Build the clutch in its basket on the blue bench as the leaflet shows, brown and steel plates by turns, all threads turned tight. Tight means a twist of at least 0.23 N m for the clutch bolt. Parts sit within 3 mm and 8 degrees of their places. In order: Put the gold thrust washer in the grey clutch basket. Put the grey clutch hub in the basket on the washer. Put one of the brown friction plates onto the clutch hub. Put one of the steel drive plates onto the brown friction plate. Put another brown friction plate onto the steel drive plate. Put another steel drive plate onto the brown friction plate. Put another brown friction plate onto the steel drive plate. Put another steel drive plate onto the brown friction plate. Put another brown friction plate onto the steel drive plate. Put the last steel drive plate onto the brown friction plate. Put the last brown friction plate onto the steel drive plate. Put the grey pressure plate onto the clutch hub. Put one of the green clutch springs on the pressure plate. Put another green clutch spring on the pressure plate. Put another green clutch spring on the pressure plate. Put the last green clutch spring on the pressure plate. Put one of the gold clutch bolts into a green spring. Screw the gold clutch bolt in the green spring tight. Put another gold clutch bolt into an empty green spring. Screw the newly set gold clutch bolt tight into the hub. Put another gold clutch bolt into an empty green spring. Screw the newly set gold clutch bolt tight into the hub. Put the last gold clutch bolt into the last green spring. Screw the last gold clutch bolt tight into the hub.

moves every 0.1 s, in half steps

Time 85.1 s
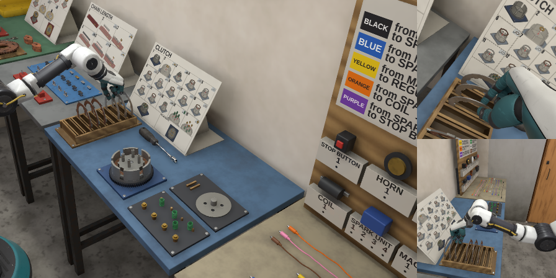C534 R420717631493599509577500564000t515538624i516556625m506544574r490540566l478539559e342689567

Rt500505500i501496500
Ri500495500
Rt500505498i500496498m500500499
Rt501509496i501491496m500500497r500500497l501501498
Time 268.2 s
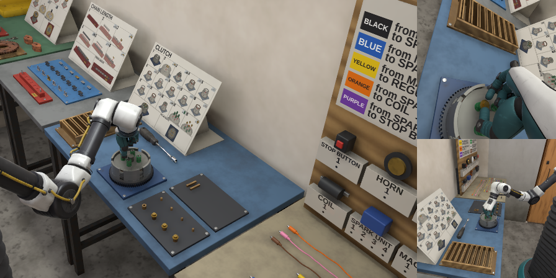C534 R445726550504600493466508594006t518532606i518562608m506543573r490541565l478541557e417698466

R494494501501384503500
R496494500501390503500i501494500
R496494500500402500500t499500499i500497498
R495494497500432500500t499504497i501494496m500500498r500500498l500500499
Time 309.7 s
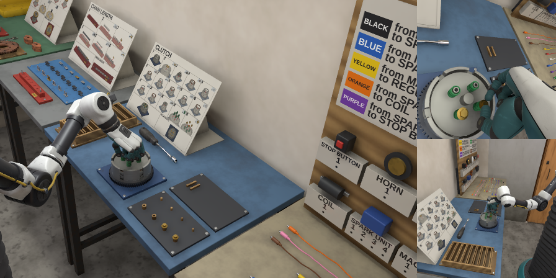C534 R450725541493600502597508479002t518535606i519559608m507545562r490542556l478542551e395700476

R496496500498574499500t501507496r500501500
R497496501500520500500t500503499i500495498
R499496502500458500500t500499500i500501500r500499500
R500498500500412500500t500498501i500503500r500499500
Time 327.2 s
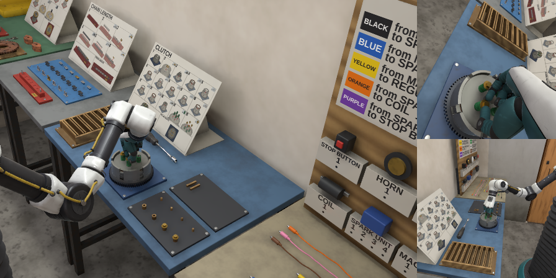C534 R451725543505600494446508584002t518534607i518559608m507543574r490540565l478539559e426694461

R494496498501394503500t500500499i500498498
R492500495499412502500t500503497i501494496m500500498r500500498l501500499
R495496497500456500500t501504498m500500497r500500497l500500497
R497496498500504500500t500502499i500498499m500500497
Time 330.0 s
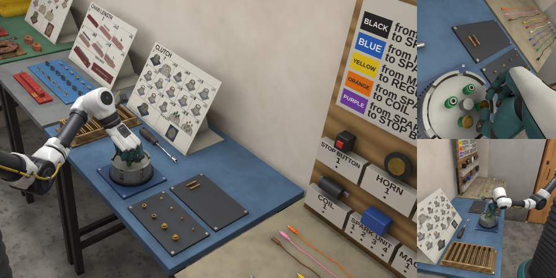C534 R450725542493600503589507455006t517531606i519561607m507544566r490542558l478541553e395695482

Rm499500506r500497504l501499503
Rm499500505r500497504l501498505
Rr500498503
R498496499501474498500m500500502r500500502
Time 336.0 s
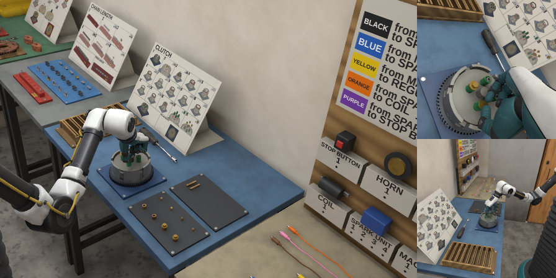C534 R451725542497600494536507593000t517536606i519556608m506544566r490542559l478541553e412704456

R497500498500618500500i502491495l500501499
R494500498498618499500
R494500498498618499500t502511494i501490494m500501499r499501498l500500499
R494500501498618499500
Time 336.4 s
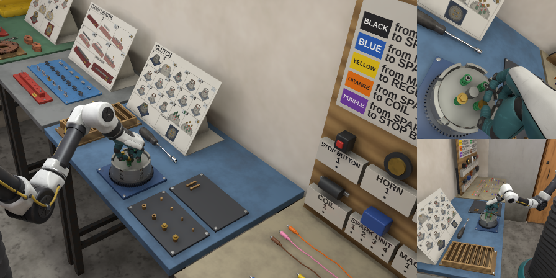C534 R451725541492600498594508534000t517535606i522556608m506545564r490543557l478542552e397704467

R494500501498618499500
R494500501498606499500
R496500502498584499500
R496498502498554499500t502506497i496492495
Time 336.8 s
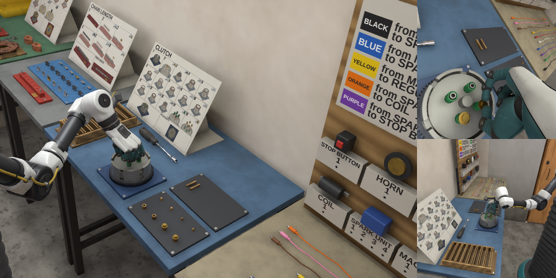C534 R450725541493600503592508462000t515536606i525555607m506545564r490543556l478541552e395697480

R496498502498524499500t501500500i499500500
Rt501498500i501502500
R497498501t501496500i503504500
hold
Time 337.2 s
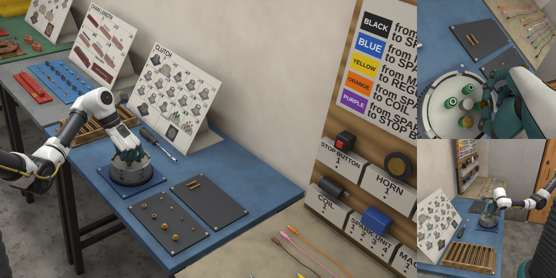C534 R450726542494600503588507453003t516534606i525558607m506545564r490543556l478541552e395695483

Rt500498500i501503500m500500501r500499501l500500501
Rt501500500i497502500m500499505r500498503
Ri495502500m500498507r500499503l501498505
Ri494501500m500499507r500499506l501499504
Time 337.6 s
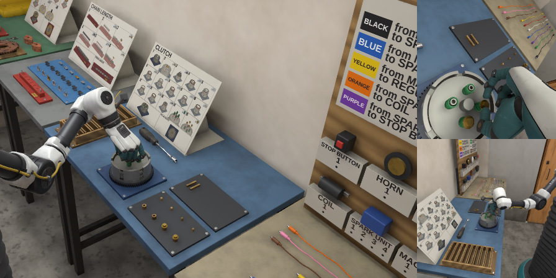C534 R450725542494600503588507453006t517532606i523561607m506544568r490541559l478541553e395695483

Rm500500505
Rm500500503r500500503l500500502
R498496499500482500500i499500500m500500502r500500502
R498496499500448500500r500500502l500500502
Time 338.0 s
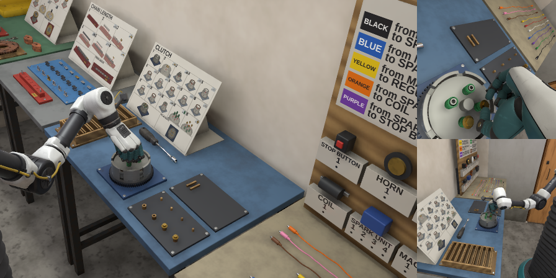C534 R450725542493600503590507456006t517532606i519561607m506544573r490541564l478540557e395696482

R498496499501416498500
R499496497503396499500r500500501
R501496498500388500500r500499501l501499501
R502496501500384500500
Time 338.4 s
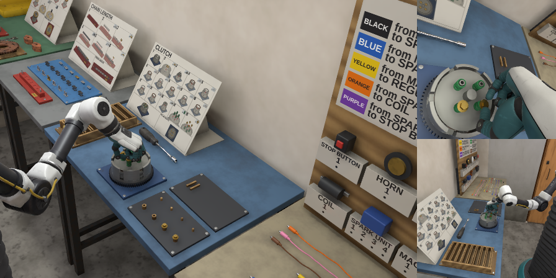C534 R450725542493600498597508524006t517532606i518562607m506544574r490541565l478540559e396704469

R500498504501384498500
R498498503503384499500
R498496503502384501500
R498494503502384501500
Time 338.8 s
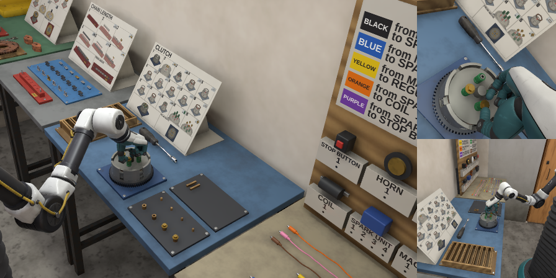C534 R451726542497600493546507588006t517532606i518562607m506544574r490540566l479539559e409705457

R496496502500382500500t500505500i500496500
R494496501502384501500
R494496501501392503500i500496500
R497496501501404503500t500498500i500496501
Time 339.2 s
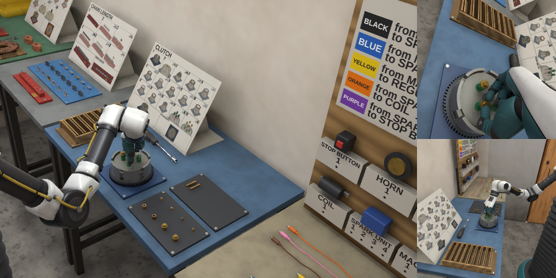C534 R451726543503600493466507594001t517535607i518558607m507544574r490540566l479539559e424697457

R496496502501438503500i500496501
R497496501501486503500t500499500i500500499
R499498497499534502500t501504498i501497498m500500499r500500499l500500499
R500498496498576499500t501508496i501495496m500500497r500500497l500500497
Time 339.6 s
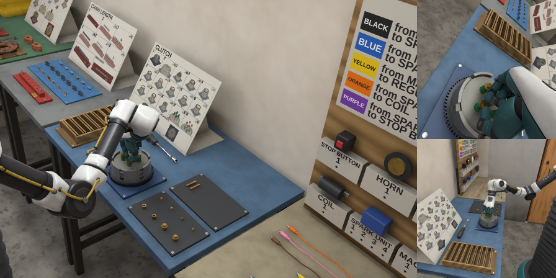C534 R451725543503600494451507587001t517534606i519556607m507544574r490540566l479539559e426695459

R499498494500602500500t501506497i501495497
R498498496500610500500t501507497i501493496m500500497r500500497l501501497
R498498496500614500500t501508497i501492496m500500497r500500497
R498496496500614500500i502491496m500500497l501501498
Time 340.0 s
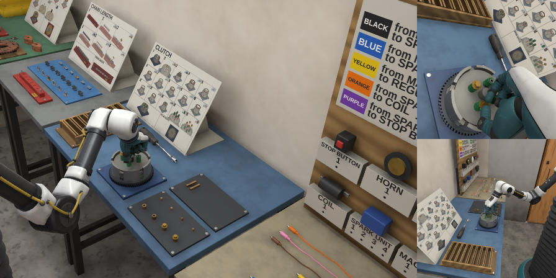C534 R451725543498600493525507597000t517535606i519556608m507544570r490540562l479540555e415703455

R498498496500612500500t501509496i502491495m500500497r500500497l500500498
R498498496498612499500
R495498497498612499500t501510495i501489494m500500497r500501498l500501498
R495498497498614499500
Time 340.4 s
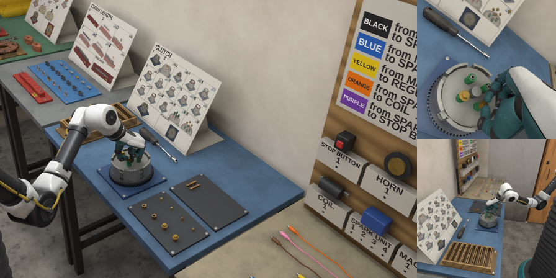C534 R451725542493600498587507549000t517535606i519556608m507544566r490540559l478540553e399705465

R493498496498614499500t501511494i502489493m500500497r500501498l500501498
R492498497497612501500
R493498500497600501500
R496498500498578499500t502511494m500501499r500501499
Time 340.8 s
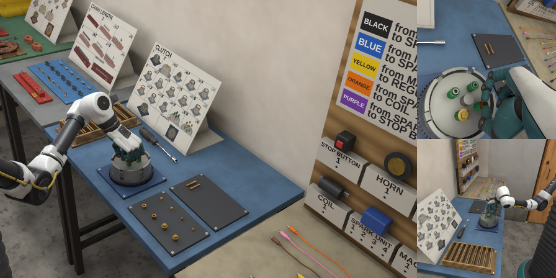C534 R450725542493600503596508474000t515536606i525554607m507544564r490541557l478541551e395699478

R496498500498550499500t502505497i496493495
R496498500498522499500t502500500i499500500m500500501r500500501
Rt502497500i500503500m500499501r500499501
Rt501496500i502505500
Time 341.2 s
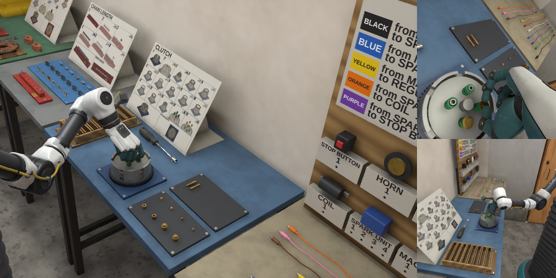C534 R450725542494600504588507453000t516535606i524555607m507544564r490541557l478541551e395695482

Rt501496501
Rt501499500i499505500m500500503r500500502l500499501
Ri496503500m500500506l501498505
Ri494502501m500500506r500499506
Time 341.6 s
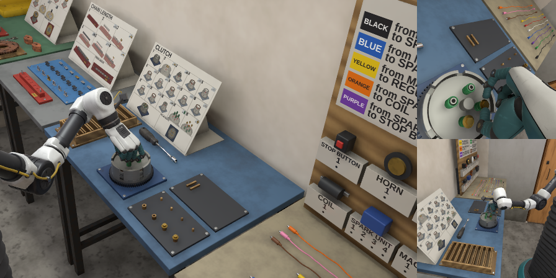C534 R450726542494600503588507453006t517532606i524561607m507544567r490541559l478540553e395695482

Rm500500506
R498496499500502500500i497500500m500500504r500499503l500500502
Rr500500502l500500502
Rm500500502r500500502
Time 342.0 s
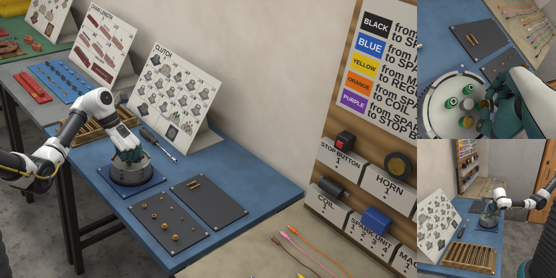C534 R450726542494600503588507452006t517532606i519562608m507543573r490540564l479539557e395695483

R499496497500484500500i499500500l500500502
R499494497499456502500r500501501
R499496497499430502500
R500496500502414501500
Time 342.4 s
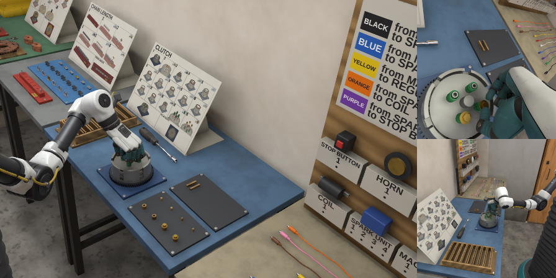C534 R450725542492600501597508479006t517532606i518562608m507543574r490540566l478539559e395699478

R500496500503408499500
R500496500501406498500
R499498502500406500500t500505500i500495500
R499498502500406500500
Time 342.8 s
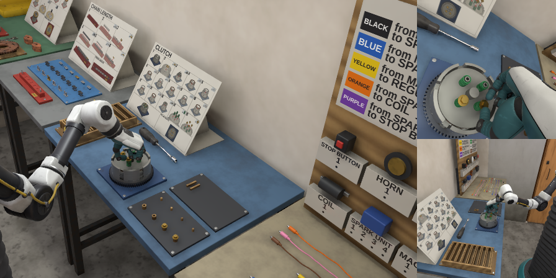C534 R451725542493600496589508544004t517533606i518561608m507543574r490540566l478539559e398705466

R499496502502410501500i501495500
R499496502502424501500t500498500i501495500
R500496500502450501500i500499500
R498498499502488501500t501502498i501497497m500500499r500500499
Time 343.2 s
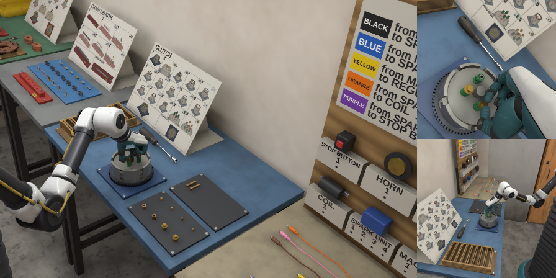C534 R451725542496600494554508584001t517534606i519556609m507543574r490540566l478539559e408705459

R497498498500526500500m500500497r500500498l501500498
R495498497500560500500t500504499i500496498r500500497
R495498497500580500500t500504499m500500497l500500498
R495498497500588500500i501495498m500500497r500500497l500500498
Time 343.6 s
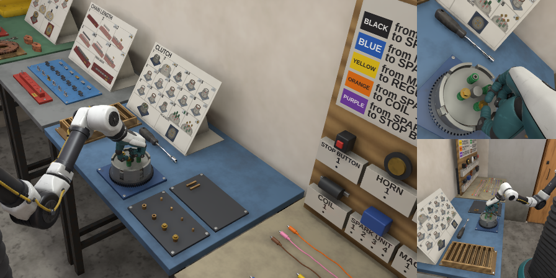C534 R451725542494600496579508560000t517535606i519556608m507543571r490540563l479539557e401706463

R495498497498580499500t501505497i501494497m500500497
R497498498498562499500t501506497i501493497m500500497r499501498l500501498
R497498498498540499500t501503499i501496499m500500499r500501500l500500499
R496498500500518500500t499500500i500501500m500500502r500500501l500500501
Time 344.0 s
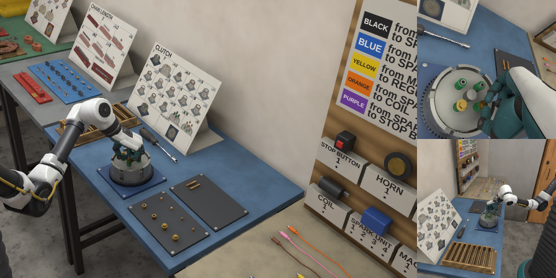C534 R451725542493600499598507520000t517535606i519555608m507544568r490541561l478540555e396703470

Rt500498500i500503500
Rt500496500i499505500
hold
Rt500499500i499504500m500500501r500500502l500500501
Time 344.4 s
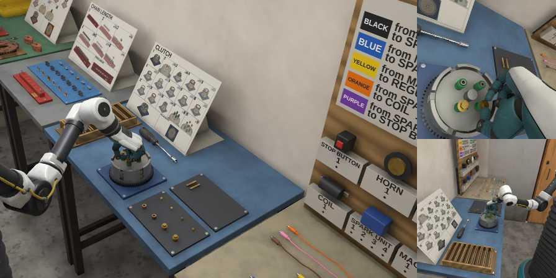C534 R451726542492600499598508518005t517532606i518560608m507544570r490541562l478540556e395703471

Rm500500502l500500502
Rr500500502
Rt501500500m499500502r500500502l500500502
Rm499500502
Rr500500502l501500501
R498496499500486500500
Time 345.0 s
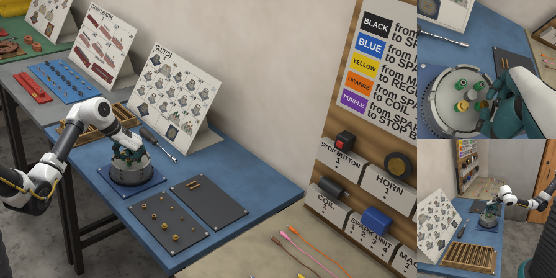C534 R451725542492600499598508518006t518532606i518562608m506543573r490541565l478539559e395703471

R498496499498458499500m500500501
R500498500499432497500
R500496500501416498500
R500496500502408501500t500505500i501495500
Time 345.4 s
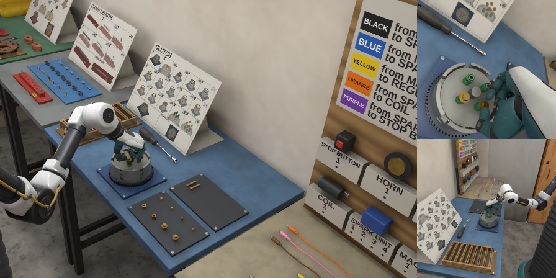C534 R451726542495600495582507557006t518532606i518562608m506543574r490541566l479540559e400705464

R499496502502406501500
R496496502502412501500i501495500
R496496502502422501500t500498500i501495500
R497498501500450500500i500495500
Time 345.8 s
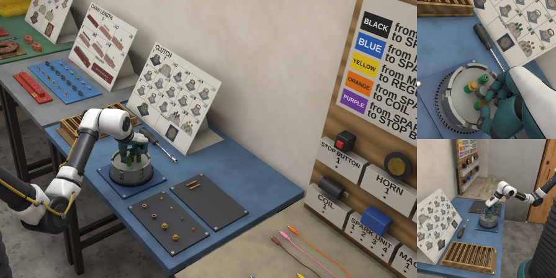C534 R451725542498600493532507594000t518535606i519557608m506543574r490541566l479540559e413704456

R497498501500488500500t500499499i500498498
R497498498501530503500t500504498i500497497m500500498r500500498l500500499
R496496495501568503500i501497497m500500497r500500497l500500497
R496496495500590500500t500506498i501494497m500500497
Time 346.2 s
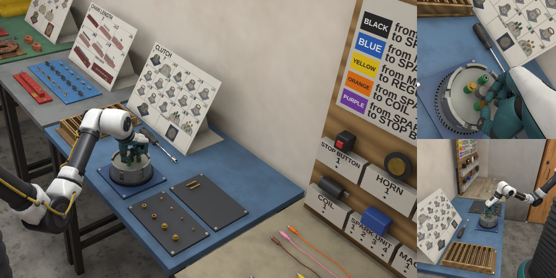C534 R451726542496600494546508588000t517535606i519556608m506543572r490541565l479540558e410705457

R496496495499596497500m500500497r500500497l500500498
R495496497498598499500t501506497i501492496m500500497r500500497l500500498
R495498497498600499500t502507497m500500497l500500498
R495498497498598499500t502508496i502491495m500500497r499500497l500501498
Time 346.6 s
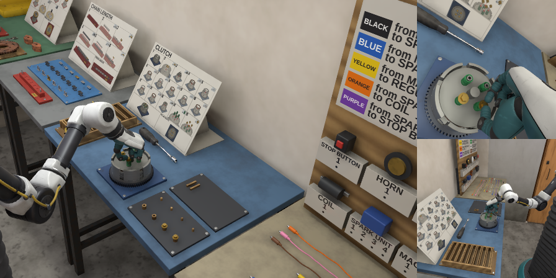C534 R451725542493600497592508538000t517535606i519556608m506543569r491540561l479540555e398705467

R495496497498598499500m500500497l500501498
R494496498499588497500
R496496500499570497500t501510495i502489494m500501498r500501498l500501498
R497496501500544500500t500505498i500494497m500500499r500501499l500500499
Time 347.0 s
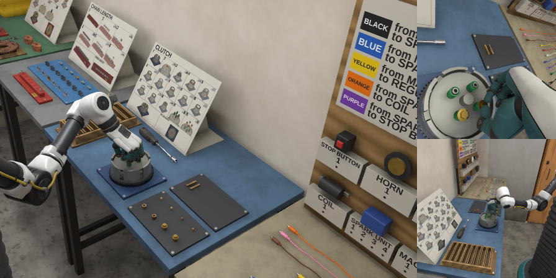C534 R450725541493600501597507478000t518535606i519555608m506544566r490541559l478541553e394699478

R497496501500520500500t501500500i501500500m500500501r500500501l500500501
Rt500498500i500502500
Rt500495500i500505500
hold
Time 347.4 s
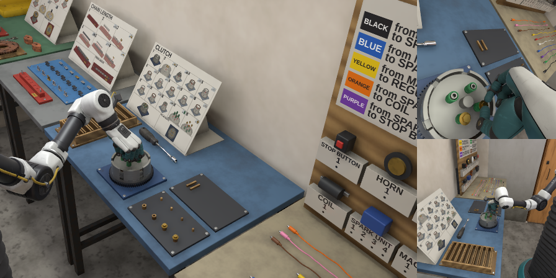C534 R450725542493600502595507469003t518533606i519558608m506544566r490541559l478541554e394698479

Rt500499500i500504500m500500503r500500502l501499502
Ri500502500m500500505r500499503l501498503
Ri499501500m500500506r500498503l501499504
Rr500499503l500499503
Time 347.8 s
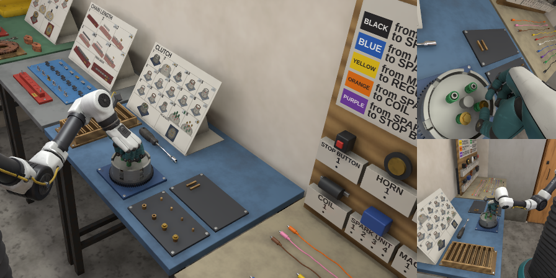C534 R450725542493600502595507469006t518532606i518561608m506544571r490540562l479539557e394698479

Rm500500503l500500502
Rl500500502
Rr500501501
Rr500501501
R498498499500482500500r500501501
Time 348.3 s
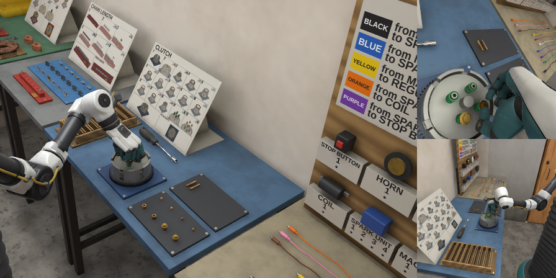C534 R450725542493600502595507470006t518532606i518562608m506543574r490540565l478539560e394698479

R498498499502448501500
R498498499502418501500r500500501
R500496500500400500500
R502496501501388498500
